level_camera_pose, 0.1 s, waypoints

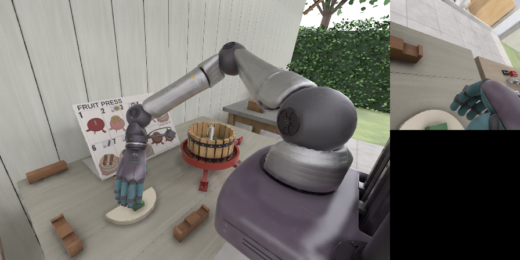R -151 404 411, -11 99 -1, 17 1 -99, 49, tips 15 15 124, 21 78 125, 4 79 126, -12 79 122, -28 81 109. Base. Camera 1233, 2 41 91, 100 -6 0
R462601353489599499517501401049t500500500i500500500m500500500r500500500l500500500 B500500500

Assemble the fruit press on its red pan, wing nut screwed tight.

R462602353489599502481500402049
